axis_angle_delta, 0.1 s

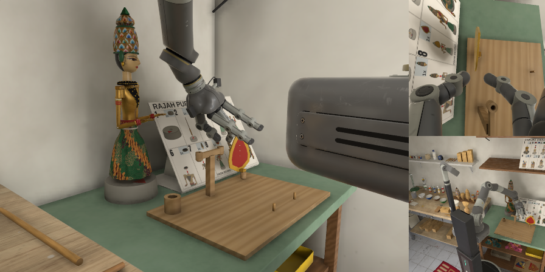R 707 -167 166, 4 -54 -84, -96 -24 11, 23, tips 0 -24 176, 30 124 158, 0 22 178, -30 125 156. Base. Camera -54 386 347, 83 -53 -19, -54 -84 0

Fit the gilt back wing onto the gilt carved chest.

position: 0.0 -0.1 -0.2; rotation: 0.03 -0.22 0.98 0.3; gripper: 2.4; thumb: 0.0 0.0 0.0; index: 0.0 0.1 -0.1; middle: 0.0 0.0 0.0; ring: 0.0 0.0 0.0
